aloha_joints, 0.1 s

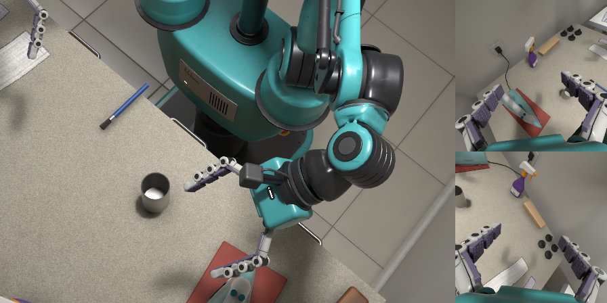R joints 21 -26 95 41 59 94, 459 -191 1164, 69 33 -64, 65 -68 34, 116. L joints 35 -16 89 47 73 106, 466 266 1222, 64 -40 -65, -53 -85 1, 116. Torso joints 94. Camera 649 363 2080, -32 -16 -93, -65 76 10
[0.613, -0.273, 1.546, 0.821, 1.272, 1.849, 1.00, 0.372, -0.454, 1.661, 0.719, 1.022, 1.643, 1.00, 0.094]

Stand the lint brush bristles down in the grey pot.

[0.613, -0.273, 1.556, 0.821, 1.273, 1.849, 1.00, 0.372, -0.453, 1.671, 0.718, 1.022, 1.643, 1.00, 0.088]
